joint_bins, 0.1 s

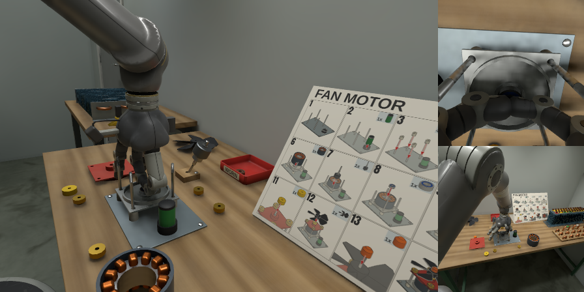R joints 72 38 34 98 -40 61 -129, 447 -408 839, 1 3 -100, 13 99 3, 0, tips 0 -11 154, 30 101 173, 0 5 157, -30 107 171. Torso joints 657. Camera 223 -852 1111, 66 67 -33, 73 -69 5

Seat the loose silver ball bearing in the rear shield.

128 128 128 128 128 129 128 23 128 119 130 128 132 126 128 141 132 128 128 128 128
